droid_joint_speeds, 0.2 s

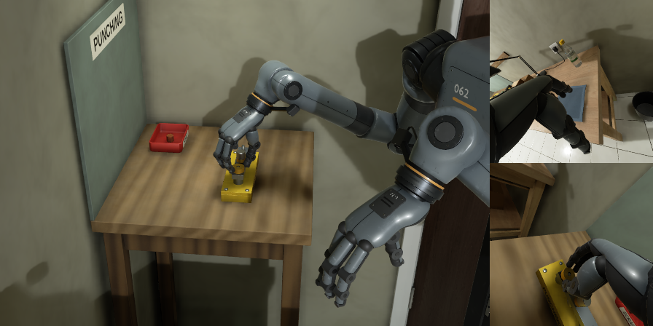R joints -22 25 31 133 44 -84 -8, 377 -471 78, 0 0 -100, 100 -1 0, 26, tips 17 27 122, 26 70 124, 6 70 124, -13 40 66. L joints 41 62 -29 142 51 -101 69, 483 147 255, 0 0 -100, -100 0 0, 96, tips 17 13 122, 29 -106 123, 6 -107 125, -18 -107 121. Torso joints 676. Base. Camera 931 685 822, -38 -78 -50, -90 44 0

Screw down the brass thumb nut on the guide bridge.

[0.16, 0.54, 0.30, -0.58, 1.55, -0.38, -1.76, 1.00, 0.002, 0.005, -0.012, -0.001, -0.005, -0.004, 0.000, -0.003, -0.005, 0.001, 0.002, -0.004, -0.01, 0.01, 0.00, 0.00, -0.01, 0.01, 0.00, 0.00, 0.000, 0.000, 0.000, 0.000, 0.000, 0.000, 0.000, 0.000, 0.000, 0.000, 0.000, 0.000, 0.004, 0.000, 0.000, 0.00]
